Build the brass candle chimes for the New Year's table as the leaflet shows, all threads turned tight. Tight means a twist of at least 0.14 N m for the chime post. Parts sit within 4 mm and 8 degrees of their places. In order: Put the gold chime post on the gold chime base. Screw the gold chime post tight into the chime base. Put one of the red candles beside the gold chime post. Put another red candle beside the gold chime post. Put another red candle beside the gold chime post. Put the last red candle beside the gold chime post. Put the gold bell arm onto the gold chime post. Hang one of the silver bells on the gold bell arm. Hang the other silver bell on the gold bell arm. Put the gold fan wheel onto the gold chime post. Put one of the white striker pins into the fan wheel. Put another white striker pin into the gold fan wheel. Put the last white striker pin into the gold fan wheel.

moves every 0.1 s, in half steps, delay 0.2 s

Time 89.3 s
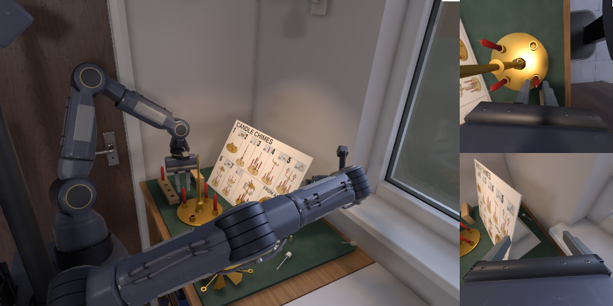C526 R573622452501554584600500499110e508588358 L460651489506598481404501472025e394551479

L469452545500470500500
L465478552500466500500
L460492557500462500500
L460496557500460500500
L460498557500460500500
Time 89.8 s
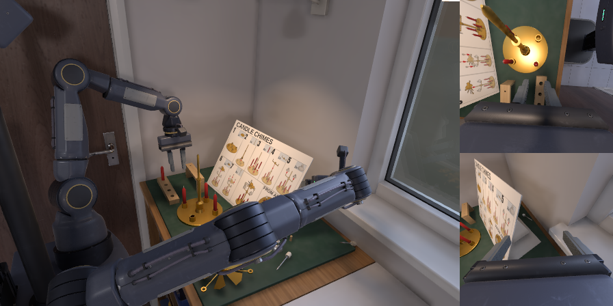C526 R573622452501554584600500499110e508588358 L454636498510598483412501453032e385547473

L460500559500460500500
L462504558500462500500
L460506557500462500500
L460510557500460500500
L463514554500462500500
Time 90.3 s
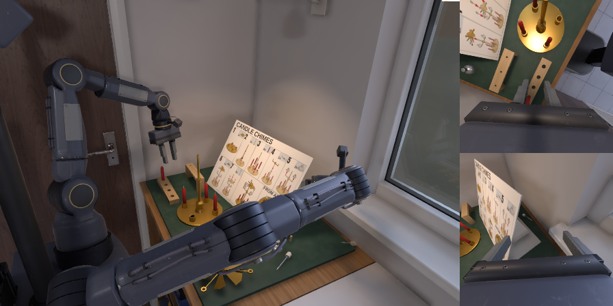C526 R573622452501554584600500499110e508588358 L444636514516598487434501425032e382547472

L469518545501470501500
L472518540501474501500
L479516530500478500500
L480518525500482500500
L486524520500486500500
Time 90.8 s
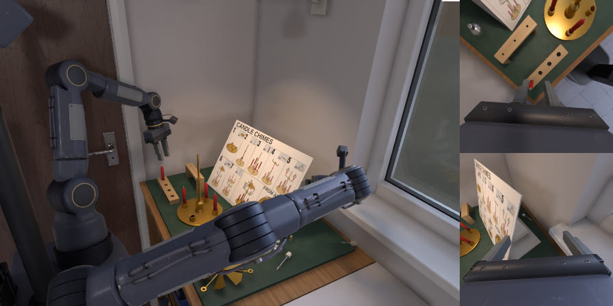C526 R573622452501554584600500499110e508588358 L436639526518598492459500409032e383548474

L490526513500490500500
L494516506
hold
hold
hold
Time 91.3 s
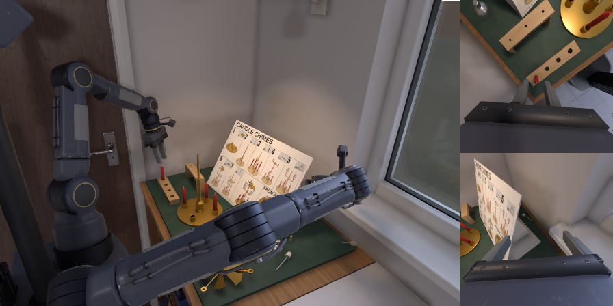C526 R573622452501554584600500499110e508588358 L432645532519598494472500404032e384550477

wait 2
L497512497
L497526497
L499538496
L497542497
L497542497
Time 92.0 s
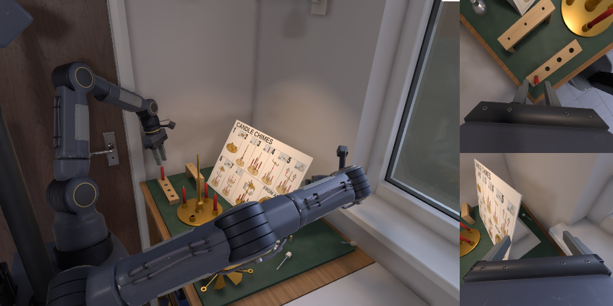C526 R573622452501554584600500499110e508588358 L432648532519598494472500404032e385550478

L497536497
L499530499
L499524499
hold
L500502497
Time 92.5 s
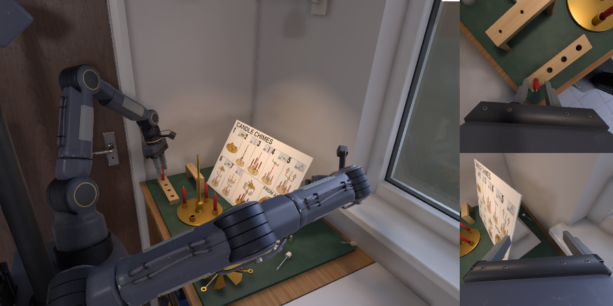C526 R573622452501554584600500499110e508588358 L432659532519598494472500404032e387553483

hold
L499498499500500500477
hold
hold
hold
hold
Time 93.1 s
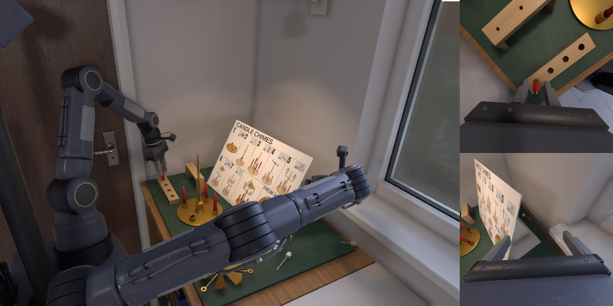C526 R573622452501554584600500499110e508588358 L432661532519598494472500404024e388553484

hold
hold
L499500499500500500495
L499500499500500500504
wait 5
L500482497
L500464497
L499452499
L497450497
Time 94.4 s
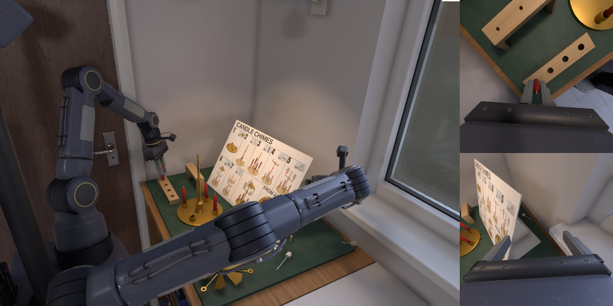C526 R573622452501554584600500499110e508588358 L432660532519598494472500404013e388553483

L497448492500498500500
L497446483500496500500
L494434466500490500500
L491424449500486500500
L499428431500480500500
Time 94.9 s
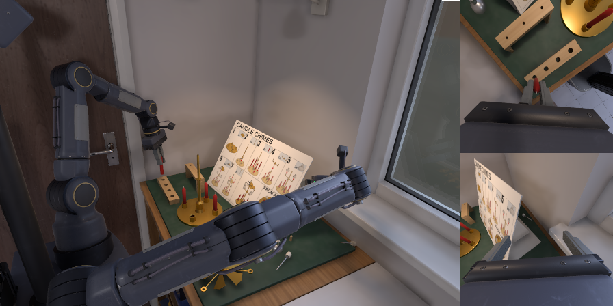C526 R573622452501554584600500499110e508588358 L431648531519598494473500404013e384549476

L513442417500478500500
L528464407500478500500
L540484401499478499500
L548500404499478499500
L554510404500478500500
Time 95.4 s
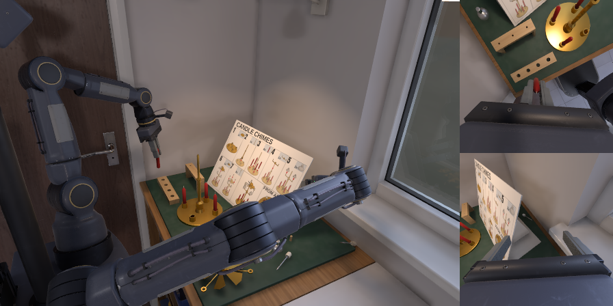C526 R573622452501554584600500499110e508588358 L434631512520598499491501400013e371544460

L554516407500478500500
L555522408499478499500
L561526411499480499500
L564528417499482499500
L564534431499486499500
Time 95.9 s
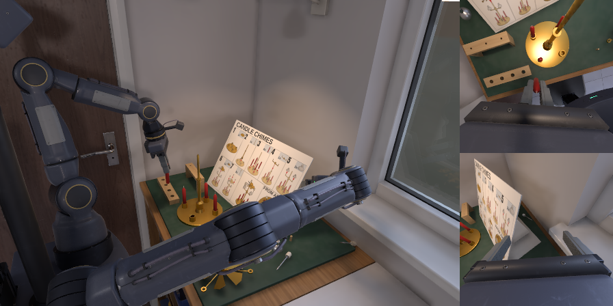C526 R573622452501554584600500499110e508588358 L448634487520598503510501401013e369544459

L564540445499490499500
L559544463
L552548476
L534546486
L516538493
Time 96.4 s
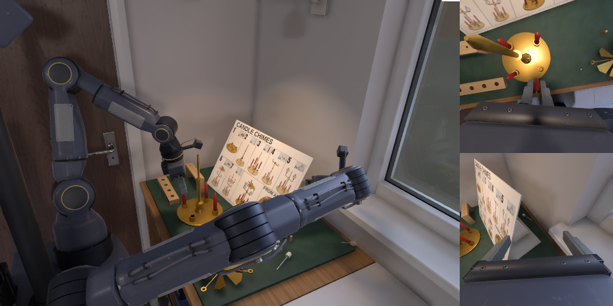C526 R573622452501554584600500499110e508588358 L465644470519598505521500402013e386546470

L503522497
hold
hold
hold
hold
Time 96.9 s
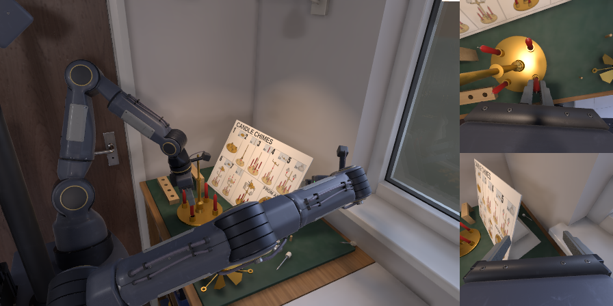C526 R573622452501554584600500499110e508588358 L470652468520598504521500402013e395548474

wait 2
L500504500
L501508501
L500510500
L500510500
L499510499
L497510500
